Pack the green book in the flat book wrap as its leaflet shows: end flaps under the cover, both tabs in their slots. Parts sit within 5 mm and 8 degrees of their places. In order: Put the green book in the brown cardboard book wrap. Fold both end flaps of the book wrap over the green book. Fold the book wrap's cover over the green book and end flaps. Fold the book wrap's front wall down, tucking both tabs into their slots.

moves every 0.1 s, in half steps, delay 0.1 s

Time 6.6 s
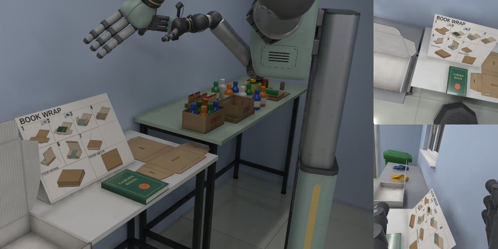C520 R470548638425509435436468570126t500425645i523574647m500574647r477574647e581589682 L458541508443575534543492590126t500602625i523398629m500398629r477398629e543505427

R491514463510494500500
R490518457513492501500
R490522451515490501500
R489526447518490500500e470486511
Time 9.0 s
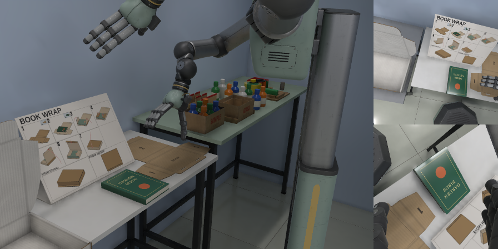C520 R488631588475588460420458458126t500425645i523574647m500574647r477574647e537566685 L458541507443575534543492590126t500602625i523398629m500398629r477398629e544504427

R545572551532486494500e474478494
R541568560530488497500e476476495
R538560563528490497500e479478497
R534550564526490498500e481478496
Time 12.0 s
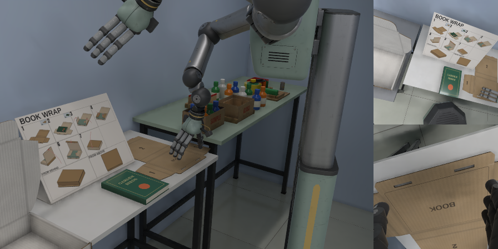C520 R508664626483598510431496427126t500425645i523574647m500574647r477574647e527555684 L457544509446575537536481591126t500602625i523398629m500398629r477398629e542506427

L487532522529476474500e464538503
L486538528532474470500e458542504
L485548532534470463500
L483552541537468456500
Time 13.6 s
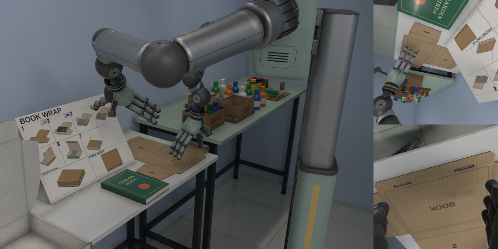C520 R508664627483598510431496427126t500425645i523574647m500574647r477574647e527555684 L457608561514581557402504518126t500602625i523398629m500398629r477398629e492544458

L548592554466460453500e448510593
L543588543460460460500e455506595
L538584530457462467500e458500599
L531576519455462474500e467498594
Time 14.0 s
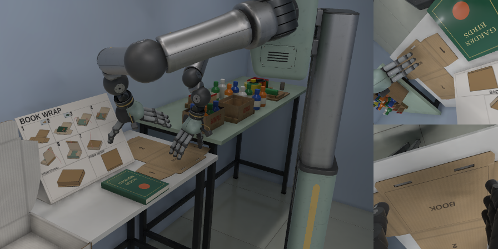C520 R508664627483598510431496427126t500425645i523574647m500574647r477574647e527555684 L466629572528587541409538482126t500602625i523398629m500398629r477398629e480547477

L523568509455462484500e473496591
L515562501456464490500e478492588
L505554495460466495500e483486582
L498544490461468501500e488486577
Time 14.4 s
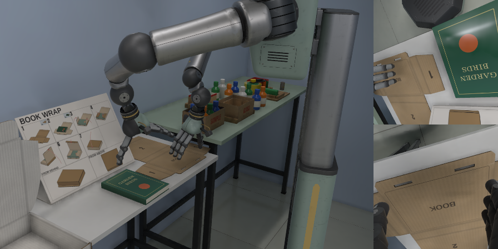C520 R508664627483598510431496427126t500425645i523574647m500574647r477574647e527555684 L470644573532593520425537446126t500602625i523398629m500398629r477398629e474546496

L491536488465470507500e491488572
L485528487469472509500e495486563
L482522486474476510500e496486559
L482516486478480510500e500490549
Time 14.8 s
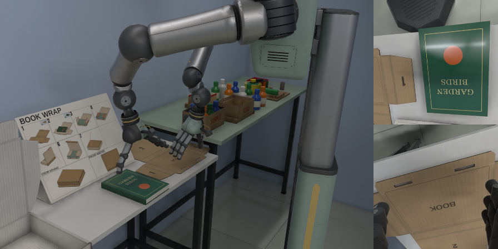C520 R508664627483598510431496427126t500425645i523574647m500574647r477574647e527555684 L467652571526597502438518423126t500602625i523398629m500398629r477398629e472542511

L483510488482482511500e500492541
L483506490486486510500e502494533
L488504493490492509500e502498526
L493500496495494505500e500498518
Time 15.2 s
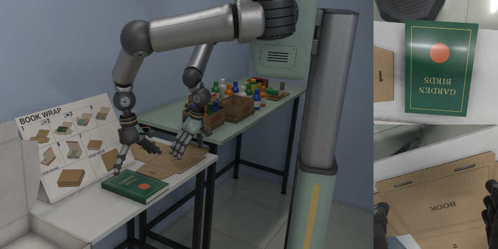C520 R508664627483598510431495427126t500425645i523574647m500574647r477574647e527555684 L463655568520598492448504415126t500602625i523398629m500398629r477398629e472540519

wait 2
L502498500500500500500
hold
Rt500502500i500498500m500498500r500498500 L502500500t500497503i500502502m500502502r500502502
R501502498t500503501 L502508500t500498502i500501501m500501501r500501501
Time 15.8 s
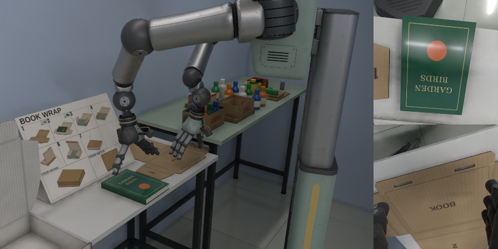C520 R508664627483598510431496427126t500425645i523574647m500574647r477574647e527555684 L462655568519598490449501414126t500602625i523398629m500398629r477398629e472540521

R501504496t500509503i500496501m500496501r500496501 L500514500500502500500t500494505i500503503m500503503r500503503
R499506496t500502500i500498500m500498500r500498500 L500516500t500497503i500503502m500503502r500503502
R499506496t500503499i500496500m500496500r500496500 L500518500t500494505i500507504m500507504r500507504
R501506496 L500520498t500495504i500510505m500510505r500510505
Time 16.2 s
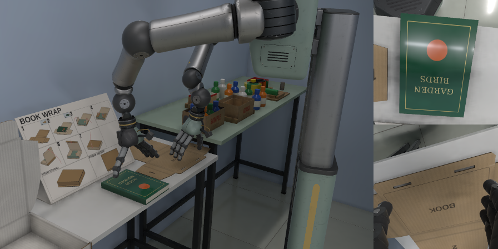C520 R508664626483598510431496427124t500429646i523571647m500571647r477571647e527555684 L462658568519598490449501414126t500599628i523399630m500399630r477399630e472541523

R501506496t500502498i500497499m500497499r500497499 L502518500500502502500t500494505i500510506m500510506r500510506
R499506496t500503499i500496499m500496499r500496499 L502516500t500495504i500504502m500504502r500504502
R499504496502502500500t500503500i500496500m500496500r500496500 L502520500t500495504i500504503m500504503r500504503
R501504496t500503500i500495500m500495500r500495500 L500530498t500495504i500503502m500503502r500503502
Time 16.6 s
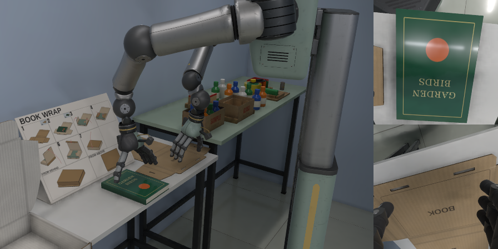C520 R507666626483598510431496427116t500432645i523566647m500566647r477566647e527556683 L462662568518598490448501415126t500593633i523410636m500410636r477410636e473544524

R501506496t500503500i500495500m500495500r500495500 L500538498
R499506496t500503500i500495500m500495500r500495500 L502540500t500490506i500507504m500507504r500507504
R499506496t500505500i500495500m500495500r500495500 L502532500t500498501i500501500m500501500r500501500
R501506496t500503500i500495500m500495500r500495500 L501518498i500500501m500500501r500500501
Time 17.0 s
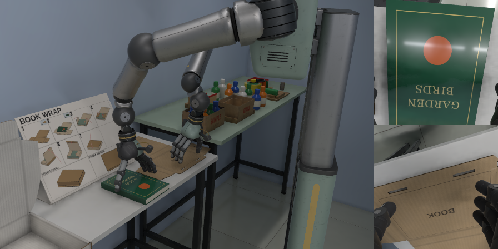C520 R507668625484598511431496428107t500435645i523560647m500560647r477560647e526558681 L461670568518598490448501415126t500588637i523413639m500413639r477413639e476550527

R501506496t500505500i500495500m500495500r500495500 Li500498499m500498499r500498499
R501508496i500496500m500496500r500496500 Lt500502499
R501510496t500504500
R500518498t500503500e496506493
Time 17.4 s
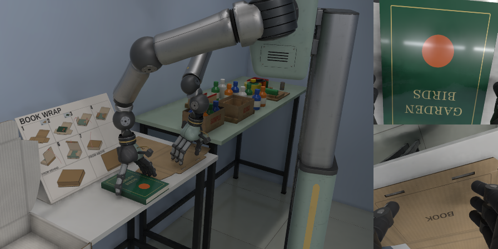C520 R507670624484598511431496428097t500440645i523555647m500555647r477555647e526559680 L461673568518598490448501415126t500587637i523414639m500414639r477414639e477552528

R500524498t500504500e496508493
R501514498t500504500i500497500m500497500r500497500
Rt500509501i500494501m500494501r500494501
Rt500502500i500500501m500500501r500500501
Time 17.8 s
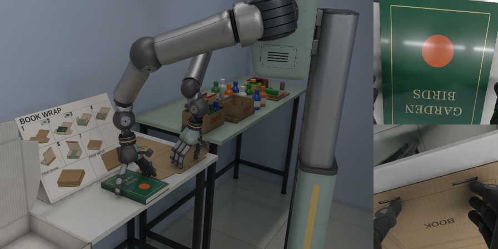C520 R506673624484598510431496428093t500443645i523553646m500554647r477554647e526560679 L461673568518598490448501415126t500588637i523414639m500414639r477414639e476552528

Rm500502500r500502500 Lt500498501i500502501m500502501r500502501
Lt500495504i500505504m500505504r500505504
Rt500500499i500501500 Lt500491506i500508506m500508506r500508506
Lt500489507i500511507m500511507r500511507
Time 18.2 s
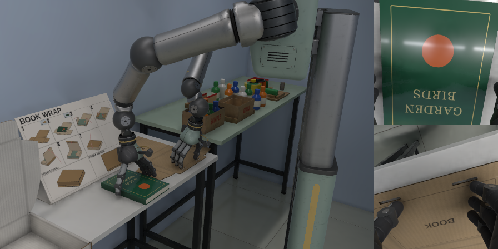C520 R506673624483598510431496428090t500445645i523553647m500553647r477553647e526560679 L461673568518598490448501415126t500587638i523415640m500415640r477415640e476552528

Lt500487505i500512505m500512505r500512505
Lt500488503i500513503m500513503r500513503
Rt500499500 Lt500496501i500503501m500501501r500501501
L501498498t500494503i500503502m500503502r500503502
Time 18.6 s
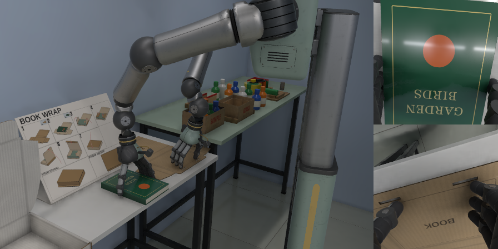C520 R506673624483598510431495428090t500445645i523553646m500554647r477554647e526560680 L461673568518598490448501415126t500578643i523426646m500425645r477425645e476552528

Lt500484506i500506503m500507503r500506503
Lt500477508i500512505m500513505r500513505
Li500511504m500512504
Lt500474508i500516504m500516504r500517504
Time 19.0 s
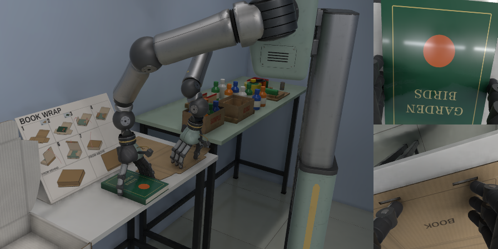C520 R506673624483598510431496428091t500445645i523553646m500554647r477554647e526560680 L461673568518598490448501415126t500578643i523426646m500425646r477424646e476552528

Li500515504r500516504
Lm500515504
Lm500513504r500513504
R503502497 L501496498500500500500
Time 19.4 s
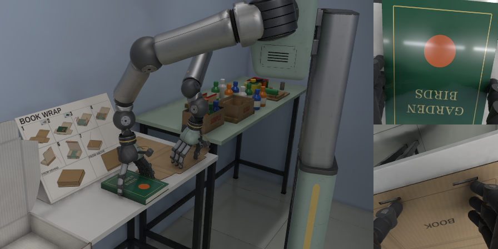C520 R506673624483598510431495428091t500445645i523554646m500554647r477554647e526560680 L461673568518598490448501415126t500579643i523427646m500427646r477427646e476552528

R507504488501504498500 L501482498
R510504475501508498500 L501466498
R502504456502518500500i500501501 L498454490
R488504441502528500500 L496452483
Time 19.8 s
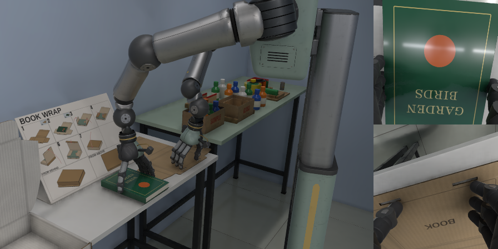C520 R507674622484598510428495430091t500445645i523553646m500554647r477554647e526561678 L461670568518598490448501415126t500579643i523427646m500427646r477427646e475550527

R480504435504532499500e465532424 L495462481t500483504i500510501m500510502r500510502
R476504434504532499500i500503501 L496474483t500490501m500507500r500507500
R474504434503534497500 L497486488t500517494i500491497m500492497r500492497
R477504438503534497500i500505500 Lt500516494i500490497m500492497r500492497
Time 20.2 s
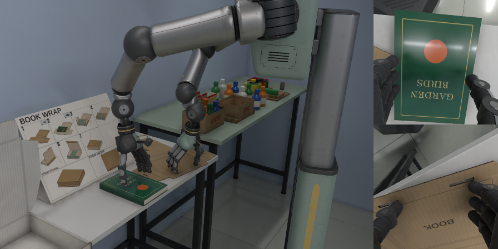C520 R503673609486598513415495448091t500445645i523550647m500554647r477554647e520568665 L460661565518598490448501415092t500552651i523443650m500442650r477442650e473544521

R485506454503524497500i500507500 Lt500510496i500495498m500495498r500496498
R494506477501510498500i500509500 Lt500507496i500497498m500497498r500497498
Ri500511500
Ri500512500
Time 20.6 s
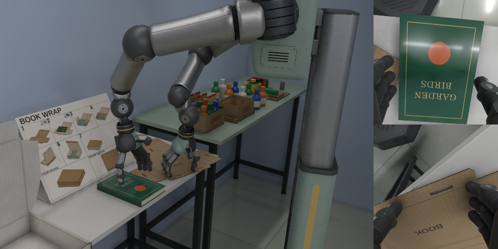C520 R500673600489598515407495463091t500444645i523548647m500554647r477554647e518571655 L460661565518598490448501415110t500564647i523436648m500436648r477437647e473544521

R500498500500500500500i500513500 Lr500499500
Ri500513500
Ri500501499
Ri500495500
